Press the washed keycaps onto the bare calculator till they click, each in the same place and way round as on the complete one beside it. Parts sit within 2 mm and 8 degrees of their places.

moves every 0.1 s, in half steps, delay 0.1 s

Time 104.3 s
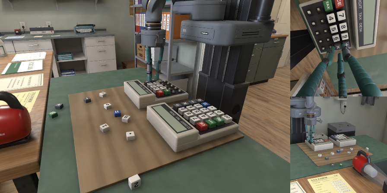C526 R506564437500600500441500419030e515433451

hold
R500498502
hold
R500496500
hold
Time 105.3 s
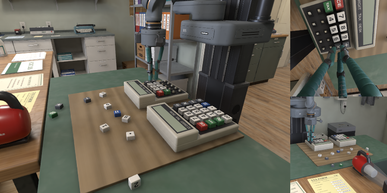C526 R506563437500600500441500420014e515433451

R501504496
R501508496
R503510493
R505508491
R503512491
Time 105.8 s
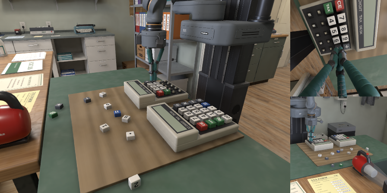C526 R506564436500600500441500420002e515434450

R501518496
R501520496
hold
hold
R501500496
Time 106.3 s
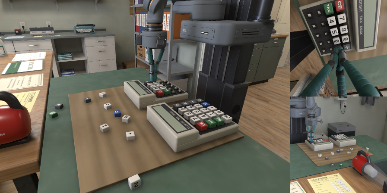C526 R507565436500600500441500420002e515434449

R495482493500504500531
R470466481500512500500
R442460467500520500500
R417476451500526500500
R399494440498530500500
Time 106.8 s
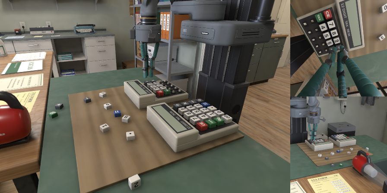C526 R498558430500600500432500426019e514431451

R392504437498534500500
R392508437500534502500
R392512437500534502500
R392514437498534502500e439552466
R392514437499534504500
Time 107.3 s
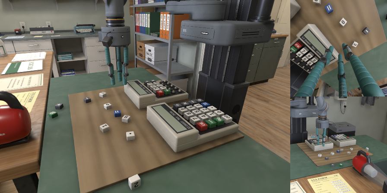C526 R469560413501600500413500451037e496440442

R394516439499534504500
R394518437497534505500
R392518437497534505500
R392518439498534502500
R395520441498532502500
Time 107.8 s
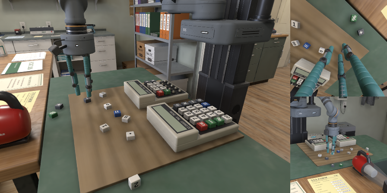C526 R440564396499600499402499482037e479456430

R405524445499530504500
R421526453499526504500
R448524468499520504500
R471520485499514504500
R487512494
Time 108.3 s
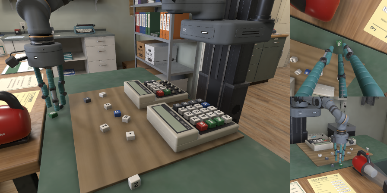C526 R420570384499600499400499506037e468477416

R494504499
hold
hold
hold
hold
R500508500
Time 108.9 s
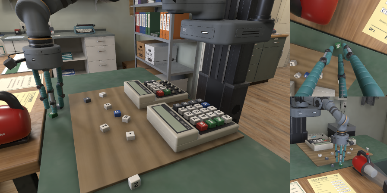C526 R419571384498600498400498508037e468479415

R500516502
R500518500
R498514500
R500508500
R500504500500500500486
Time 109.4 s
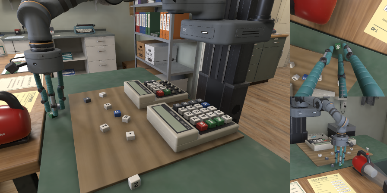C526 R419574384498600498400498508037e468482415

hold
hold
hold
hold
hold
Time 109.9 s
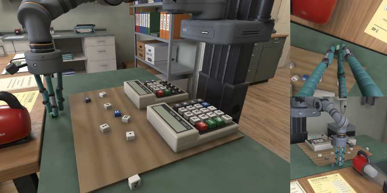C526 R419575384498600498400498508027e468482415

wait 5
R500492500500496500500
R504480499502488500500
R517464503502472500500
R534454506502454500500e516438524
R553454513500436500500
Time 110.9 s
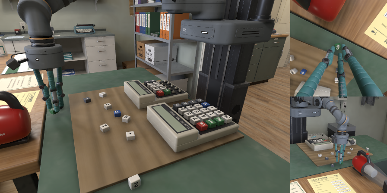C526 R421569384497600499400497492027e468477416

R570462519502422500500
R580470519502416500500
R584478516504416497500
R584484518504416497500
R582488518504416497500
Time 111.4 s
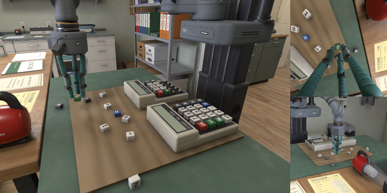C526 R441560389497600499433497426027e478458424

R583490520502414500500
R584492518502416500500
R584494518502416500500
R584494518504416497500
R584496518504416497500e545474513
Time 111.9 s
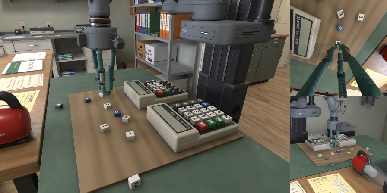C526 R464558394497600499507499400027e491446429

R582496518502416500500e547474512
R582494518502416500500e546472510
R584494518502416498500e544476509
R584494518504416497500
R582494518502416500500
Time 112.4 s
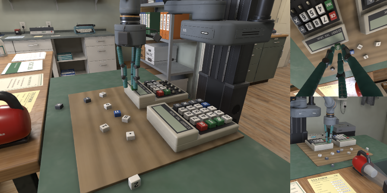C526 R487556399499600499577500436027e504438432

R582496518502416500500
R584496518502416498500
R584498518502416498500
R582500518502416500500
R578502515502416500500
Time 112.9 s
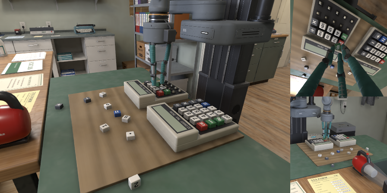C526 R510555404499600499599501512027e517431433

R569504515502416500500
R557506513502422498500
R542510509502432498500
R525510506502450498500
R513510502500468500500
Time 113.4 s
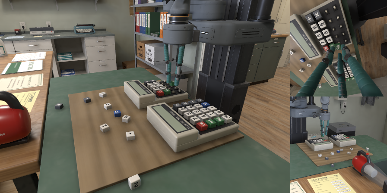C526 R525557408500600500567500574027e527429430

R506506501500486500500
R502502502500496500500e503504504
Re501504508
hold
hold
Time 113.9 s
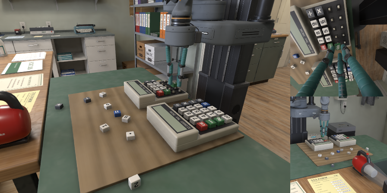C526 R526558408500600500559500581027e528430430

R500500498
hold
hold
hold
R498510500
R498522500
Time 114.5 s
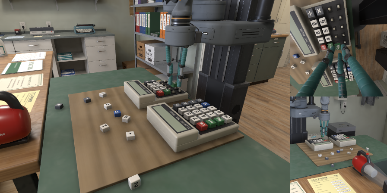C526 R526558408500600500559500581027e528430430

R498526498
R500522498
R500512500
R500504502500498500510
R500500500500498500505
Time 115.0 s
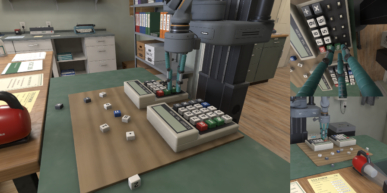C526 R526564408500600500559500580027e528434427

hold
hold
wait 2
R500498500
R500496500
R500498502500500500468
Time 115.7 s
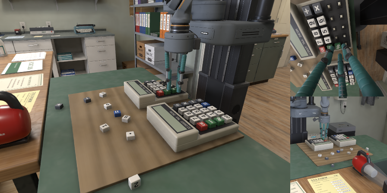C526 R526563408500600500559500581032e528434427

R499500504
hold
R498500502
R498500502
R498504502
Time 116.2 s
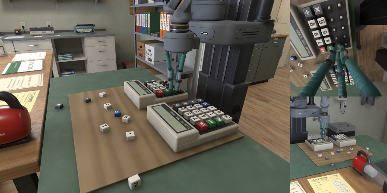C526 R526563408500600500559500581010e528433427

R498508502
R497508507
R495508509
R497512507
R499518504
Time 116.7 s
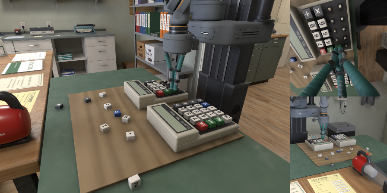C526 R525564409500600500558500581002e527434427

R499518504
hold
hold
R497498505
R492480501502500500531
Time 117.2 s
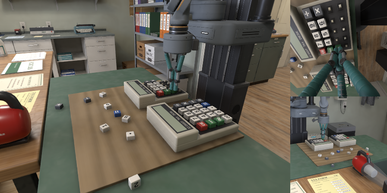C526 R525565409500600500559500581002e527434427

R471468474500496500500
R447468448500494500500
R423480426500492500500
R408492414500490500500
R404498411500488502500
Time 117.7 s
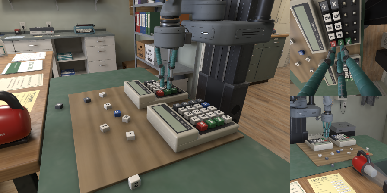C526 R514558400500600500555500583023e520432426

R404502411500488502500
R404506411498488502500
R404510411498488502500e450548454
R404514411498488502500
R406520412498488502500
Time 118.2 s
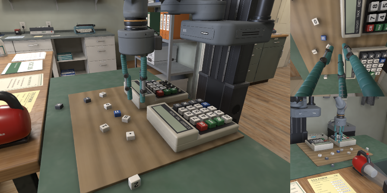C526 R488559376501600501546499589037e504442412

R418528423498490502500
R432536436498492502500
R459536460497494505500
R481530481497496505500
R493516493
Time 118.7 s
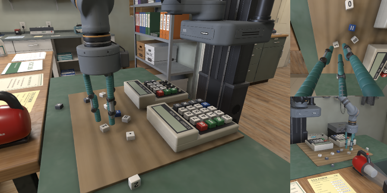C526 R469567357501600501538499593037e493459398

R498506498498498502500
hold
hold
hold
R500506500
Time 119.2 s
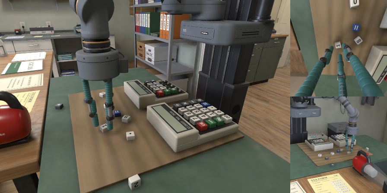C526 R468569357500600500536500593037e493460397

R500514498
R500518498
R500516500
R500510500
R500504500500500500486
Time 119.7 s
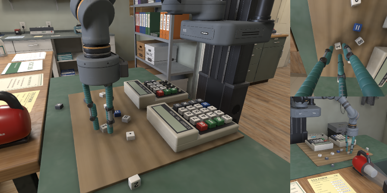C526 R468572357500600500536500593037e492463397

hold
hold
hold
hold
hold
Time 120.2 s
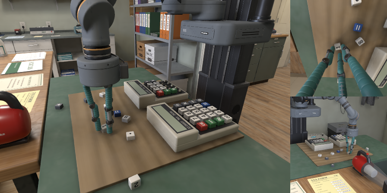C526 R468573357500600500536500593027e492463396

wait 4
R500498500
R503480504
R510460510
R532442535500504500500
R557436561500508498500
R574446579502510498500
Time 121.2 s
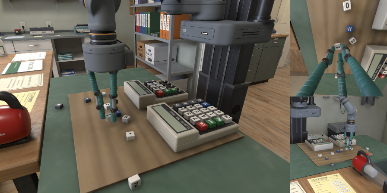C526 R472563361499600499538501592027e495455401

R584464589502512498500e546436567
R586480591502512498500
R589488592502512498500
R589492594504512497500
R591496594504512497500
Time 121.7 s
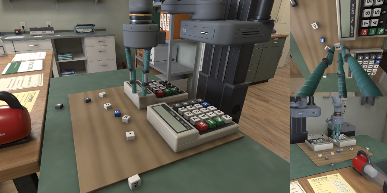C526 R495555386499600499548502588027e508436419

R589500592502512498500
R587502593502512498500
R579506584502512498500e547484539
R567510570502510498500e542492533
R545514547502508498500
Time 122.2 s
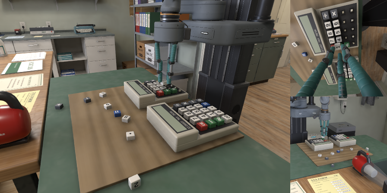C526 R518556409499600499557502582027e522428432

R525516526
R510512510502502498500
R502504502
hold
hold
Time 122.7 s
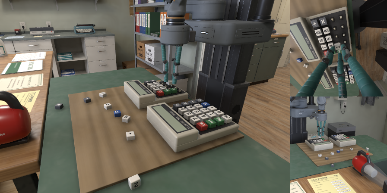C526 R523558415500600500559500581027e526428434

hold
hold
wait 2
R500512500
R500522498500498500500
R500526498
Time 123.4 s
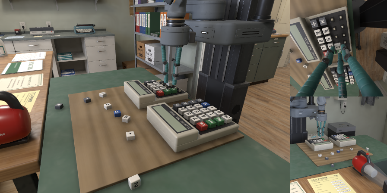C526 R523560415500600500559500581027e526429433

R500522498
R500514500
R500506502500500500510
R500502500500500500505
hold
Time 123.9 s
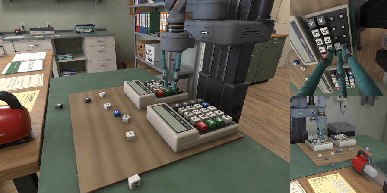C526 R523564415500600500559500581031e526433430

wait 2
R500498500
R500496500
hold
R500498502500500500468
R499500504
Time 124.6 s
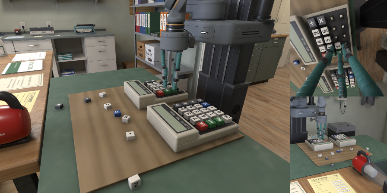C526 R523563414500600500559500581032e526432430

hold
R498500502
R498500502
R497504505
R497508505
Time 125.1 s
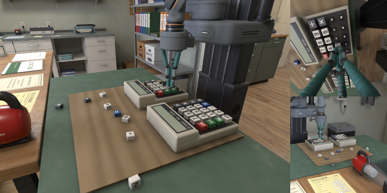C526 R523563415500600500559500581002e526432431

R497510507
R495508509
R497512507
R497518507
R497520507
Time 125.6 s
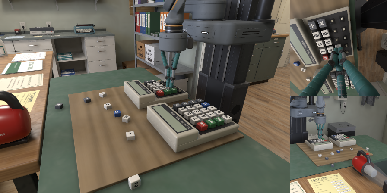C526 R522564416500600499559501581002e525433431

hold
R497518507
hold
R497516507
R497502507502504500500
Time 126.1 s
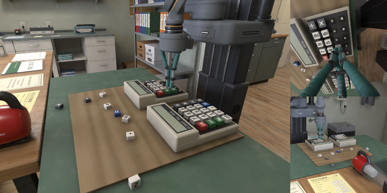C526 R523565416500600499559501581002e525433430

R496486503502512500534
R490472477500530500500
R483466446500550500500
R475476415500570500500
R468488396500584498500
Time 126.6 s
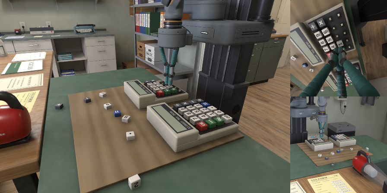C526 R520560411500600500575500566002e524431432

R463496389500588498500
R462500387500590500500
R465502388500590500500e478544441
R467504388498590500500e482548442
R465504388498592502500
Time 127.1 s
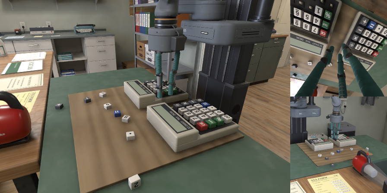C526 R511558381501600501599499489038e518439417

R463504389498592502500
R465508388498590500500
R464508384498590500500
R464508386498590502500
R465508388498590502500
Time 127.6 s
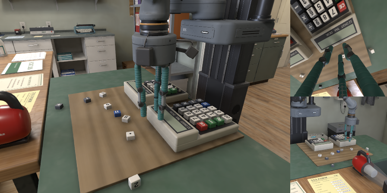C526 R501560351501600501555501417040e512453397

R465512388496590503500
R464518393496588503500
R467522404498582502500
R474526421498572502500e510584437
R486526452498554502500e510568464
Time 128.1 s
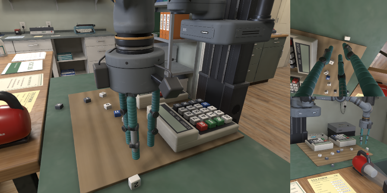C526 R491563322501600501475502403040e510471374

R492522477498534502500
R492512491496516503500
hold
hold
hold
